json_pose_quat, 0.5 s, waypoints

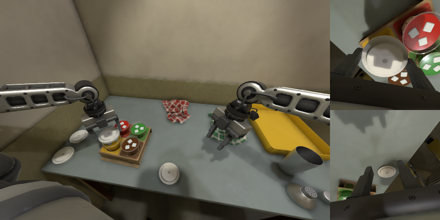R 422 -45 157, -23 20 -95, -66 -75 1, 48. L 307 383 123, -3 -5 -100, 83 -56 0, 87. Base. Camera 118 33 531, 69 29 -66, 39 -92 0
{"right": {"position": [0.422, -0.045, 0.157], "rotation": [0.053, -0.923, 0.352, 0.146], "gripper": 0.048}, "left": {"position": [0.307, 0.383, 0.123], "rotation": [0.015, 0.883, 0.468, -0.024], "gripper": 0.087}, "base": [0.000, 0.000, 0.000]}

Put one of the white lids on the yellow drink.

{"right": {"rotation": [0.053, -0.923, 0.352, 0.147]}, "left": {"position": [0.303, 0.376, 0.111], "rotation": [0.031, 0.882, 0.467, -0.046], "gripper": 0.081}}
